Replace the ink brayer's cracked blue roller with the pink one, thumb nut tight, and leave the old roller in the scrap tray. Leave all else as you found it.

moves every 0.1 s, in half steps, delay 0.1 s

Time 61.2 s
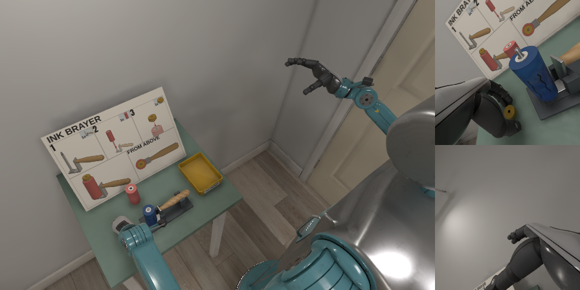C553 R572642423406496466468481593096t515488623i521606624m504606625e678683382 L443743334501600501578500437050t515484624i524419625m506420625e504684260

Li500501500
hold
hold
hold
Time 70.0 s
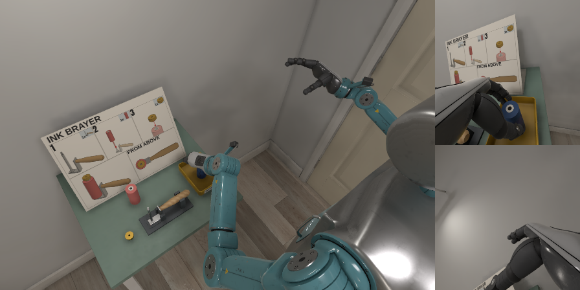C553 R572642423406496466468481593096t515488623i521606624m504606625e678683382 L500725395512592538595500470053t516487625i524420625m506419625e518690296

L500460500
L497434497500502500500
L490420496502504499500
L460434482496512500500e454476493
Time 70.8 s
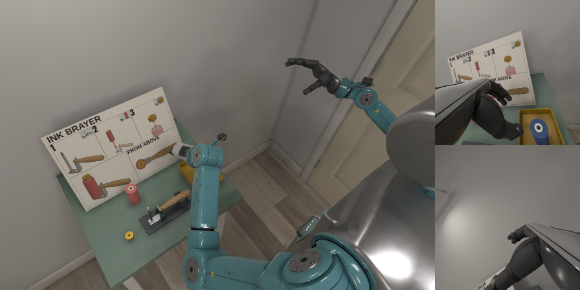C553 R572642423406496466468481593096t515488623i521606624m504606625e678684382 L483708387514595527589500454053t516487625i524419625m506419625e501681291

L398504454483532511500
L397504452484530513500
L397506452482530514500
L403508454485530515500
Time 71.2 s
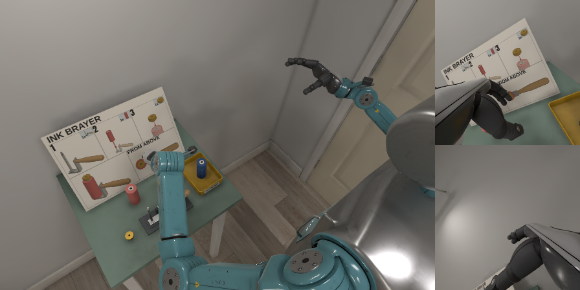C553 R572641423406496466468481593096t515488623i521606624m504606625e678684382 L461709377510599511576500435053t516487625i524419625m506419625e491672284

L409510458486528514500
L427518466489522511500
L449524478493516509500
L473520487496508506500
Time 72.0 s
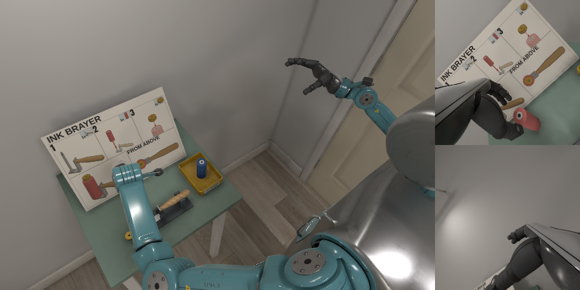C553 R572641423406496466468481593096t515488623i521606624m504606625e678684382 L441714367500600500560500420053t516487625i524419625m506419625e487667283

L500542500
L501554502
L501554502
L502550499
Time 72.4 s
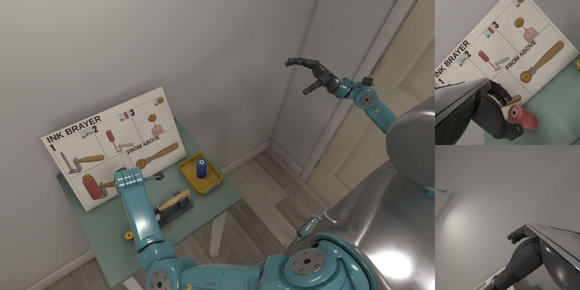C553 R572642423406496466468481593096t515488623i521606624m504606625e678684382 L441723367500600500561500420053t516487625i524419625m506419625e490670285

L502542499
L500524500
hold
L501500502
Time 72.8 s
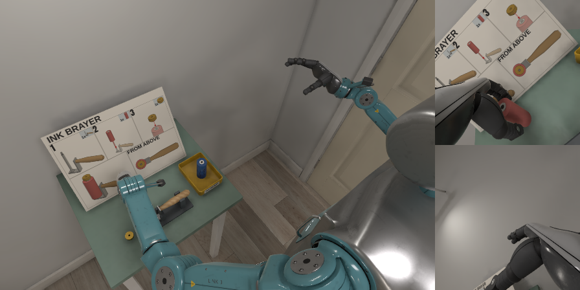C553 R572642423406496466468481593096t515488623i521606624m504606625e678684382 L441730367500600500561500420053t516487625i524419625m506419625e491672286

hold
hold
hold
Lt500494500i500506500m500506500
Lt500489500i500511500m500511500
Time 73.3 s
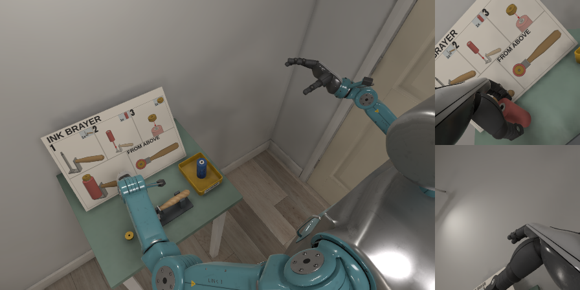C553 R572642423406496466468481593096t515488623i521606624m504606625e678684382 L441730367500600500561500420052t516487625i524420625m506420625e491672286

Lt499488500i500511500m500512500
Lt500486497i499507499m500507498
Lt500500499i500502500m500502500
Lt501484496i499509498m500509497
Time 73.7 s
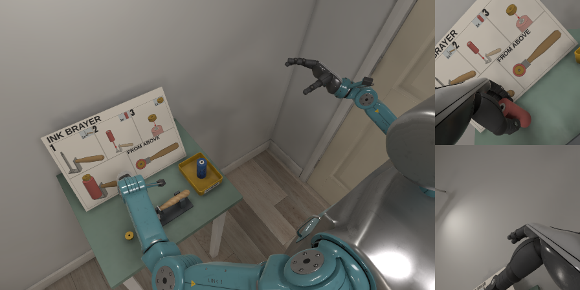C553 R572642423406496466468481593096t515488623i521606624m504606625e678684382 L441730367500600500561500420033t515477624i524429625m506429625e491672286

Lt503466487i498519494m500519493
Lt507449473i496528489m499526487
Lt506451475i497526490m499525488
Lt506455479i497524492m499524490
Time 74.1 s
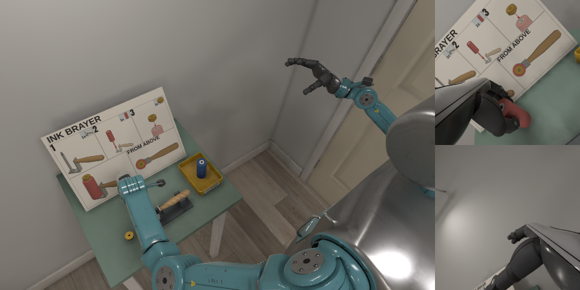C553 R572642423406496466468481593096t515488623i521606624m504606625e678684382 L441730367500600500561500420028t516475624i523432625m506431625e491672286

Lt504462484i499520494m500520492
Lt503467488i497515496m498517494
Lt503474492i498512497m498513495
Lt502481495i498508498m499510497
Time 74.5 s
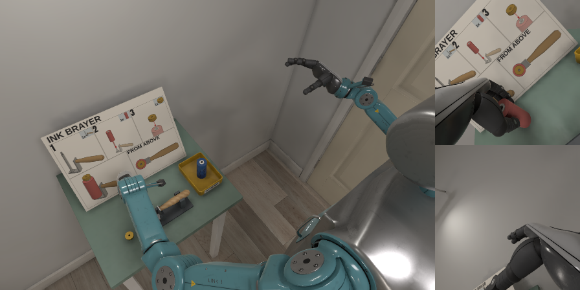C553 R572641423406496466468481593096t515488623i521606624m504606625e678684382 L441730367500600500561500420029t515476624i524432625m506431625e491672286

Lt501490498i499505499m500506498
Lt501495499i499502499m500504499
L500488500t501496499i500501499m500503499
L500464500
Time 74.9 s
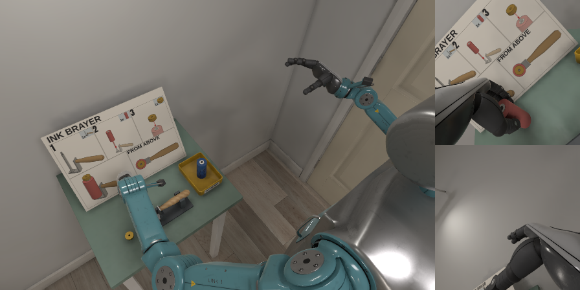C553 R572642423406496466468481593096t515488623i521606624m504606625e678684382 L441729367500600500561500420031t516478624i524432625m506431625e491672286

L500434500t500491499i500503500m500504499e480478484
L499406498t501484497i499507499m500507498
L501390497t501475493i498511498m500512496
L504384494t502470490i498514496m500515494
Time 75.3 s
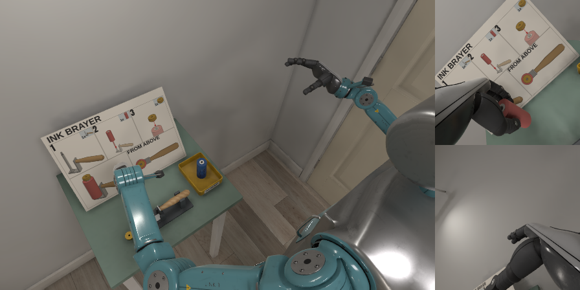C553 R572641423406496466468481593096t515488623i521606624m504606625e678683382 L441711367500600500561500420030t516476624i524432625m506431625e487666282

L522402475t502472491
L549436447t502476493i498513497m499514495
L568470424t501480494i498510497m499512496
L573490420t501484496i499508498m499510497
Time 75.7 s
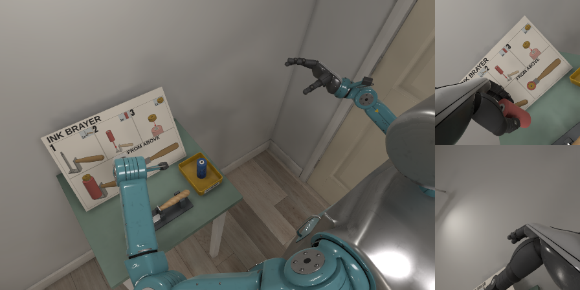C553 R572642423406496466468481593096t515488623i521606624m504606625e678683382 L450696357499600500561501420029t516476624i524432625m506431625e484663269

L560506436t501488497i499506499m500507498
L539518458t500490498i500504499m500506498
L519518479t500492499m500505499
L508510492t500493499i500503499
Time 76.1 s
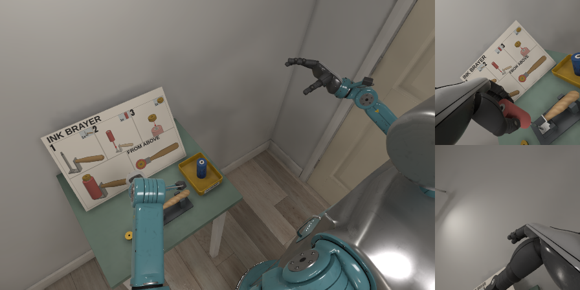C553 R572642423406496466468481593096t515488623i521606624m504606625e678683382 L459698347500600500561500420031t515477624i524432625m506431625e486662256

Lt500491498
hold
hold
L500504500498500501500t501488498i499505499m500507498
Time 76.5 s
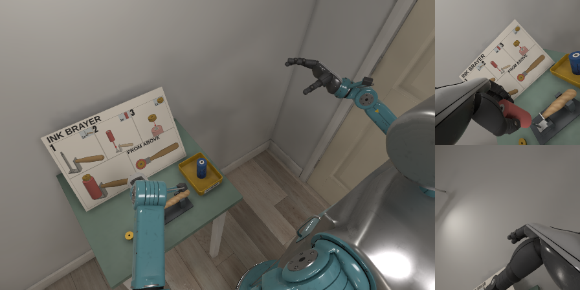C553 R572641423406496466468481593096t515488623i521606624m504606625e678683382 L459698347500600500561500420031t515477624i524432625m506431626e486662256

L501508502496500502500t501485497i499506499m500508497
L501510502t501484497i499507499m500509497
L501510502t501485497
L500510500501500502500t501488497i499506498m500507497
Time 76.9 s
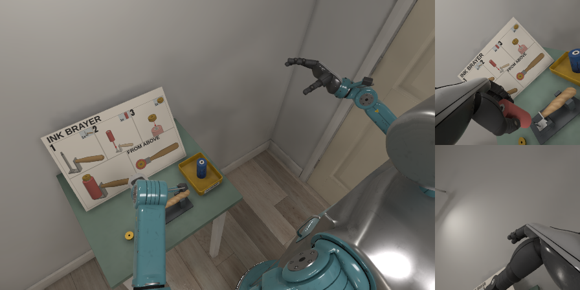C553 R572642423406496466468481593096t515488623i521606624m504606625e678684382 L459700347499600498561499420030t515477625i524432626m506431626e486663257

L500510500t500491498i499504499m500506498
Lt500493498i499503499m500505498
Lt500492499
L500500500t501489498i499504499m500506498
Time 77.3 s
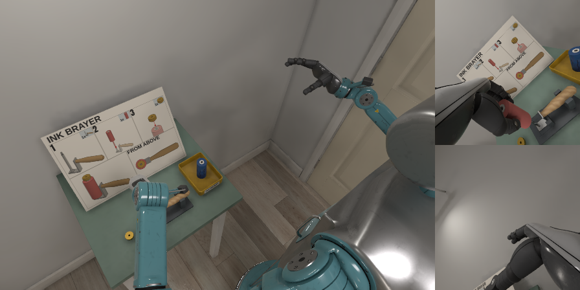C553 R572642423406496466468481593096t515488623i521606624m504606625e678683382 L459702347499600499561500420031t515478624i524432625m506431625e486663257

Lt501484497i499506499m500508498
L502500499t501483496m500508497
L504504498502500506500t501484496
L508508499503500512500t501488497m500507497e504498488
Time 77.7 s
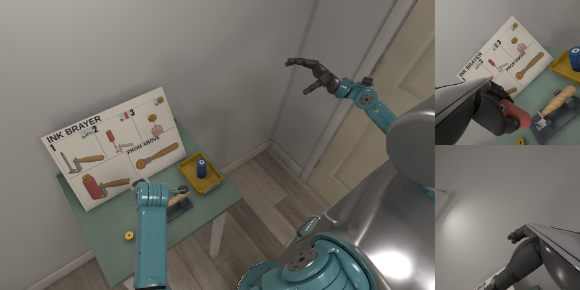C553 R572642423406496466468481593096t515488623i521606624m504606625e678683382 L460702347497600499561501420030t515477624i524432626m506431626e487664256

L510510504493500514500t500490498i500504499m500506498
L507508512482500510500t500492498
L493506514481500491500
L482506508487500473500t500490498
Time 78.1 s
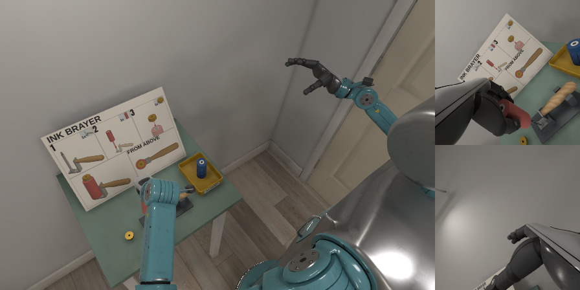C553 R572642423406496466468481593096t515488623i521606624m504606625e678683382 L460704349494599491560496420031t515478624i524433625m506431625e486664262

L478506494505500470500t501485497i499505499m500507498
L484506483523498477500t502479495i499508498m500510497
L496506476529498497500t502478495i499509498m500511497
L512506478528498514500
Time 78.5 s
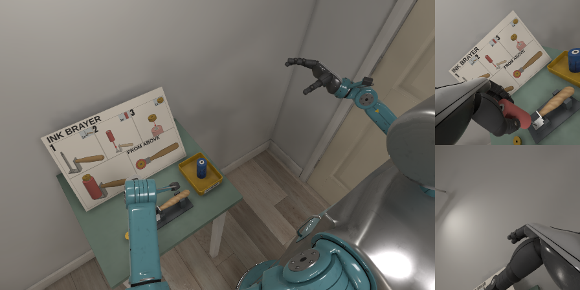C553 R572642423406496466468481593096t515488623i521606624m504606625e679683382 L458704347508600501560497420030t515476624i524433625m507431626e486663256

L520502492513500527500t501482495i498508498m499511496
L523500503495500530500t501486497i498506498m499509497
L514500518478498520500t501490498i499504499m499507498
L503500523472498505500t501492498i500503499m500505498
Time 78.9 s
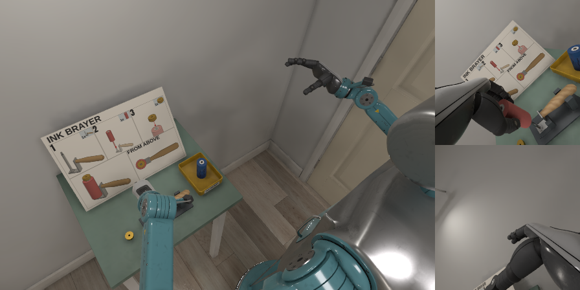C553 R572641423406496466468481593096t515488623i521606624m504606625e678683382 L461705347489599501560507420030t516477624i524432625m506431626e488665254

L491500510487500490500t500493499
L487500495505500481500t500494499i500502500
L489500489509500485500t500490498i499504499
Lt500485497i499505499m500507498
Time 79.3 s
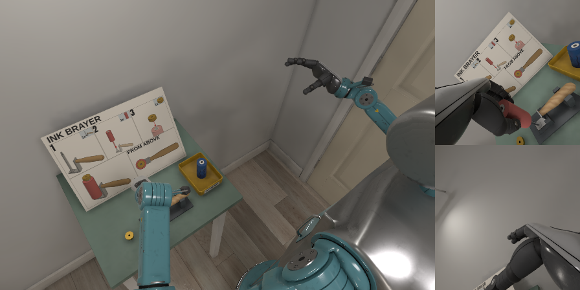C553 R572641423406496466468481593096t515488623i521606624m504606625e678683382 L459705347498600498560499420031t516478625i524432625m506431625e487665257

hold
Li499505499
L500502500t501488498
L502522499t501489498m500507498
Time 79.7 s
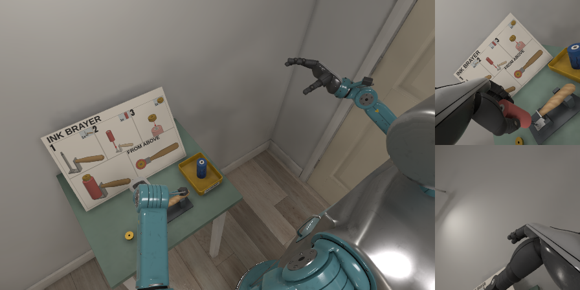C553 R572641423406496466468481593096t515488623i521606624m504606625e678683382 L459705347499600498560499420030t515477625i524432625m506431626e487665257

L502544499t501491498i499504499m500506498
L500556500t500492498i500503499
L500560500t500493499m500505499
L500556500
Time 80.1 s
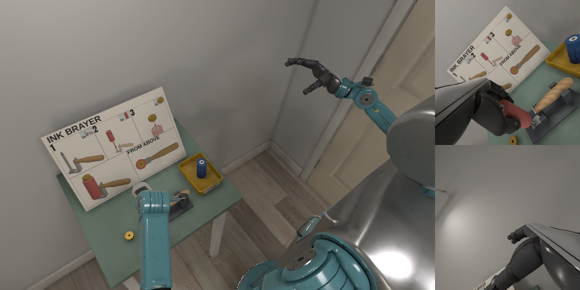C553 R572642423406496466468481593096t515488623i521606624m504606625e678683382 L459716347499600498560499420031t516478625i524432625m506431626e490669257

L500552500t500488498i499504499m500506498
L500542500t501486497i499505499m500507497
L500530500t500488497i499504499
L500516500t500490498m500506498
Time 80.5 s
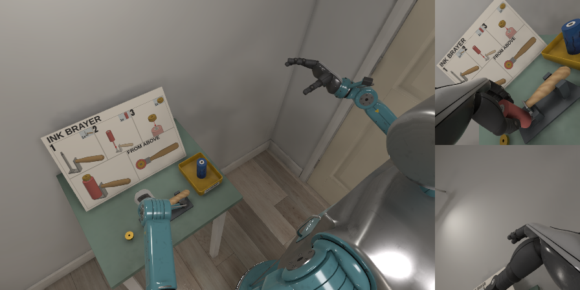C553 R572642423406496466468481593096t515488623i521606624m504606625e678683382 L459726347499600498560499420030t516477625i524432625m506431625e492672258

hold
Lt501487497m500507498
Lt501484497i499506499m500508498
Lt501488497i499504499m500506498
Lt500496500i500502500m500502500
Lt500501500i500499500m500499500
Lt500502500
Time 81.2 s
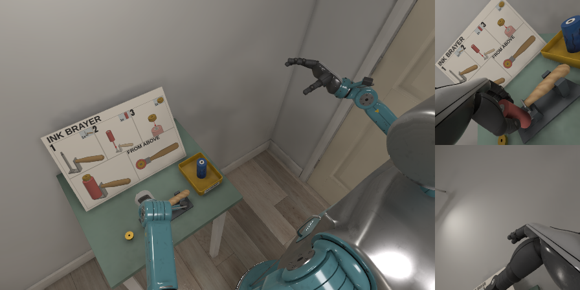C553 R572642423406496466468481593096t515488623i521606624m504606625e678683382 L459726347499600498560499420033t515479625i524432625m506430626e493673258

Lt500502500i500498500m500498500
Lt500502500i500497500m500498500
Lt500505500i500493500m500494500
Li500492500m500493500
hold
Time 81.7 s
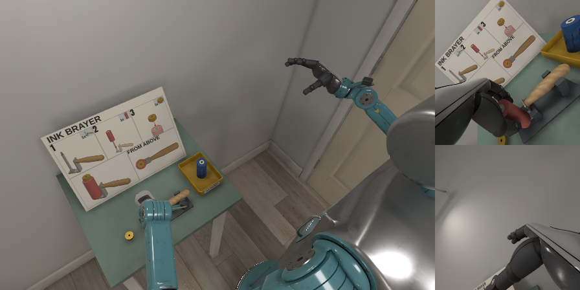C553 R572642423406496466468481593096t515488623i521606624m504606625e678683382 L459726347499600498560499420043t515483625i524425625m506425626e493673258

hold
hold
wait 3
L500496500
L500474500
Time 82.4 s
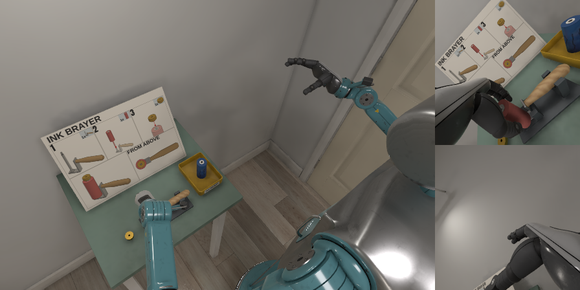C553 R572642423406496466468481593096t515488623i521606624m504606625e678683382 L459726347499600498560499420047t515484625i524422625m506422626e493672258

L499448498
L497422497502500499500
L491412493503496497500t500497500i500503500m500503500
L461432469501484497500t500493499m500503499
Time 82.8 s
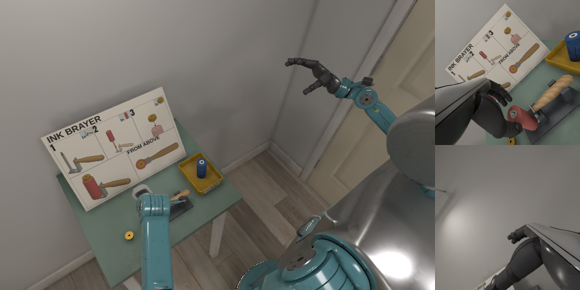C553 R572641423406496466468481593096t515488623i521606624m504606625e678683382 L459711347499600500561500421046t515484625i524423625m506422626e489667256

L431470444499472498500t501481497i499508499m500508498
L424518437500468500500t500496500i500502500m500502500
L436558445500472500500t500504500
L463590468500484500500t499509501
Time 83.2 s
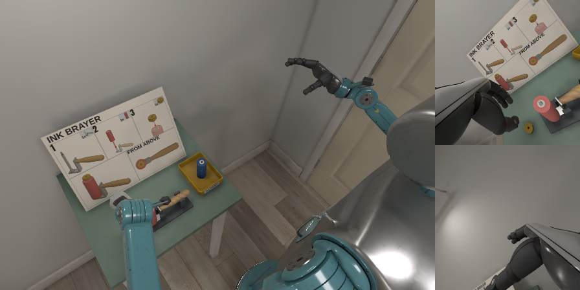C553 R572641423406496466468481593096t515488623i521606624m504606625e678683382 L444713335500600500576500435033t516475624i524427625m506427625e489664251

L486604488
L497594499i500499500
L500568500
L503536501
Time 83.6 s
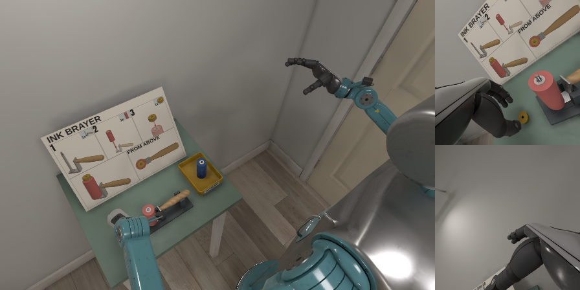C553 R572642423406496466468481593096t515488623i521606624m504606625e678683382 L442732333501600500578499437039t515480624i524426625m506426625e493671253

L503512501
hold
hold
L500512500
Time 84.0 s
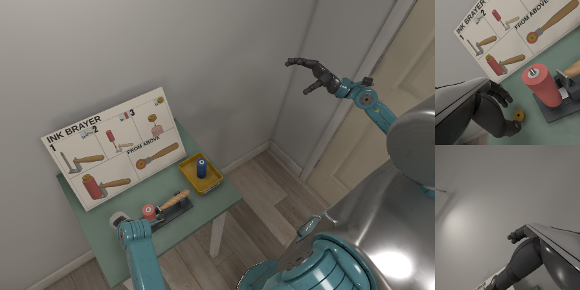C553 R572641423406496466468481593096t515488623i521606624m504606625e678683382 L443733333500600500578500437040t515481624i524426625m506426625e493672254

L500524500500502500500
L500528500500504500500
L500528500500504500500
L500528500500504500500
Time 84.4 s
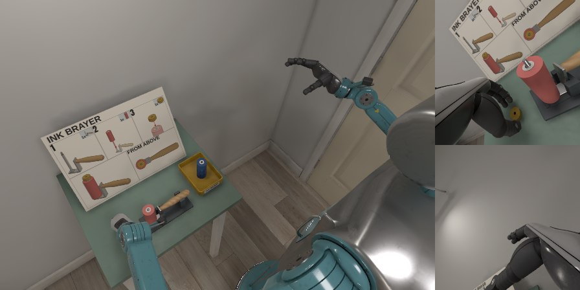C553 R572642423406496466468481593096t515488623i521606624m504606625e678683382 L442739333500600500576500435040t515481624i524426625m506426625e495674255

L500524500500504500500
L500514500
hold
hold
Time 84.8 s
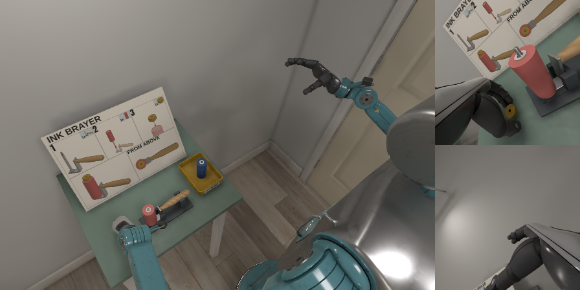C553 R572641423406496466468481593096t515488623i521606624m504606625e678683382 L443742333500600500575500434040t515481624i524426625m506426625e495675256

hold
L498500501t500495500i500506500m500505500
Lt500490500i500510500
Lt500495500i500505500m500505500
Lt500496500i500505500m500505500
Lt500501500i500501500m500501500
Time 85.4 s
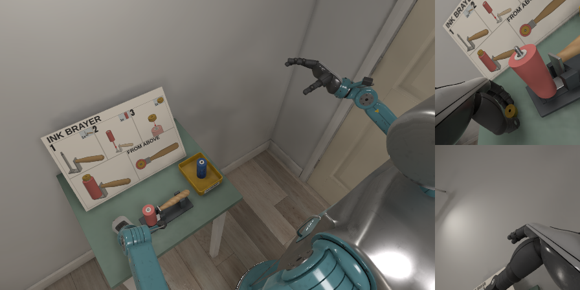C553 R572642423406496466468481593096t515488623i521606624m504606625e678683382 L442742333500600500575500434027t515474624i524433625m506431625e495675256

Lt501487496i499508498m500507497
Lt504467487i497518494m499515493
Lt505461482i497521492m499519491
Li497521492
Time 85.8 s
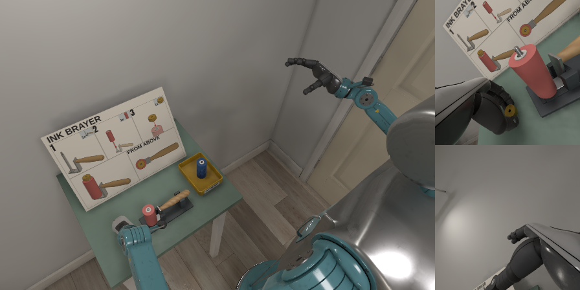C553 R572642423406496466468481593096t515488623i521606624m504606625e678683382 L442742333500600500575500434019t515469623i524436625m506435624e495675256

L500500500t504465484m499517493
Lt503469486i496519493m499515494
Lt502475490i497514495m500511496
Lt502482494i498510497m501508497
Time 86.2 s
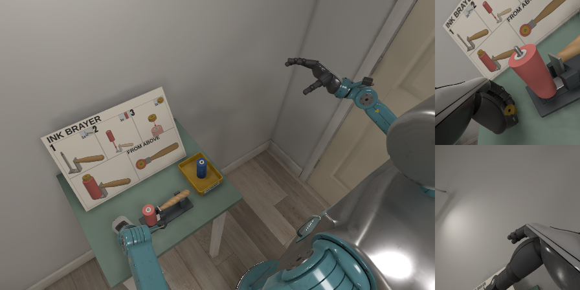C553 R572642423406496466468481593096t515488623i521606624m504606625e678683382 L442742333500600500575500434018t515469623i524436625m505436624e495675256

Lt501489497i499507498m501504499
L500488500500498500500t501492498i499505499m500503499
L500468500500492500500t501494499i499504499m500502499
L500442500501480502500t501494499m500502499
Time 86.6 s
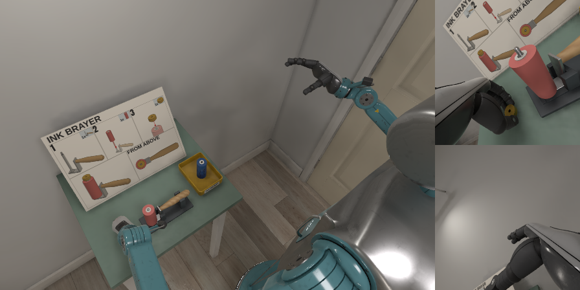C553 R572642423406496466468481593096t515488623i521606624m504606625e678683382 L442741333500600500576500435020t515470624i524436625m506435625e495674255

L500416500500466500500e490486491
L501400502500454500500t501490497i499506498m500504499e486486502
L503392503500448500500t502488496i498507498m500505498
L517406515500442500500t502486496i498508498m500506498
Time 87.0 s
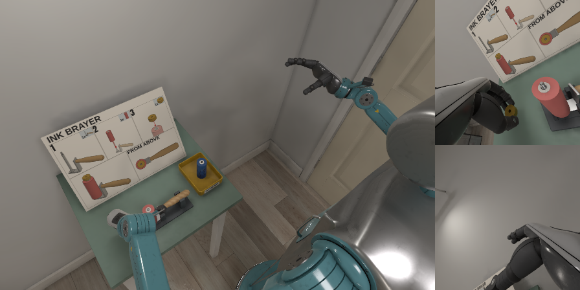C553 R572642423406496466468481593096t515488623i521606624m504606625e678684382 L443722333500600500591500458020t515471624i524436625m506435625e492672255

L537434530499438498500t502482494i498510497m500508497
L553464545497436499500t502478492i498513496m500510496
L564486555498438501500
L562502550498450501500i498514496
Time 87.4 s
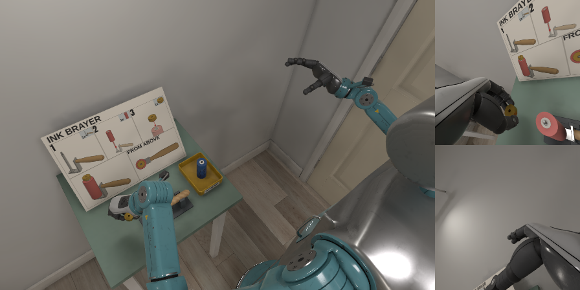C553 R572641423406496466468481593096t515488623i521606624m504606625e678684382 L451710340500600500600500503019t515470623i524436625m506435624e495678274

L548510536498464501500t503479493i498513496
L528512521500478500500t502480494m500510497
L511506511t502483495i498510497m500508498
Lt502486496i498509497m500506498
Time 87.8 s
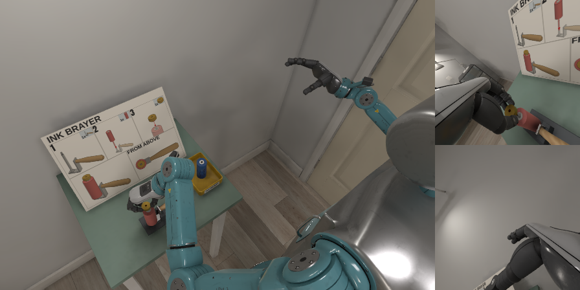C553 R572642423406496466468481593096t515488623i521606624m504606625e678684382 L459712347500600500597500526019t515470624i524436625m506435625e499681284

Lt502489497i498507498m500504498
Lt501492499i499505499m500503499
L500502500t501495499i499504499m500501500
L500504500
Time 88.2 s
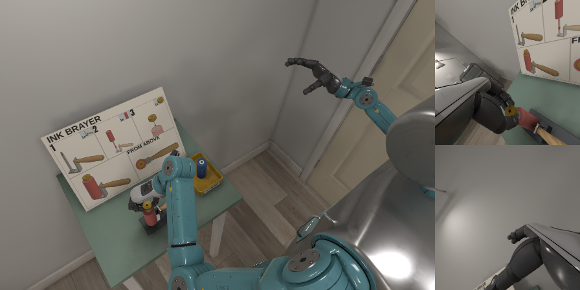C553 R572642423406496466468481593096t515488623i521606624m504606625e678684382 L459712347500600500597500526020t515471624i524436626m506435625e499681284

L500506500t501496499i499504499
L500508500t501497499i499503499
L500510500m500501499
L500510500t501495499
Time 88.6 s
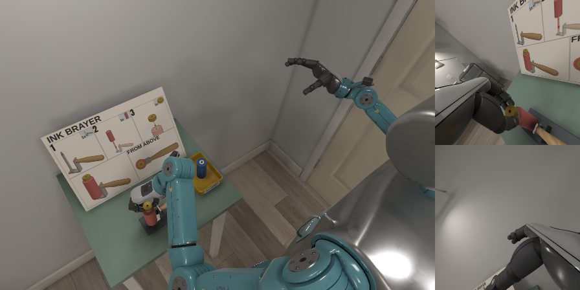C553 R572642423406496466468481593096t515488623i521606624m504606625e678684382 L459713347500600500597500526022t515472624i524436626m506435625e500682283

L501508502t501492498i500504499m500502499
L501504502t501487497i499507498m500505499
Lt502482495i499510497m500507498
Lt502483495
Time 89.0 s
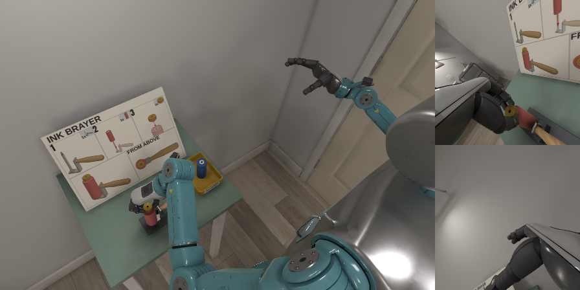C553 R572642423406496466468481593096t515488623i521606624m504606625e678684382 L459715347500600500597500526020t515471624i524436625m506435625e500682283

Lt502485495m500508497
L500502500t501489497i498508498m500506498
L500504500t501491497i498507498m500505498
L500506500500524500500t501491498
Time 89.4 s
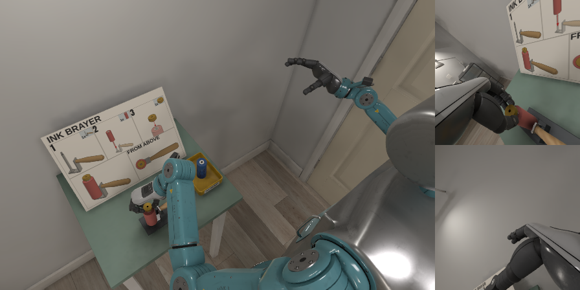C553 R572642423406496466468481593096t515488623i521606624m504606625e678684382 L459715347500600500597500526020t515470624i524436625m507435625e500682283

L499504498499570498500t501492498i499506498m500504499e476484428
L501504497499602498500t501490498i499507498
L503504497500612500500t501487497i499507498m500505499
L501504497500614500500
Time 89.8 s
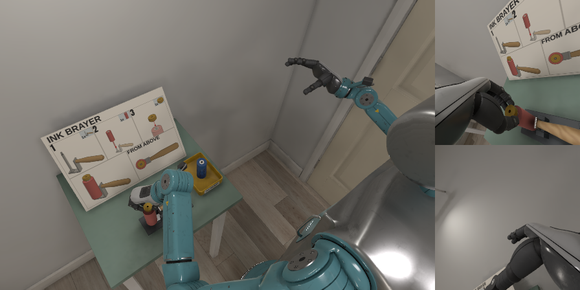C553 R572641423406496466468481593096t515488623i521606624m504606625e678683382 L459715347500600500596500473020t516471624i524437625m507435625e494677266

L501504497499614498500
L501504497499608498500t500489497m500504498
L501504497501600497500t500491498i499505499m500503499e465436473
L498504496501592497500t500493498
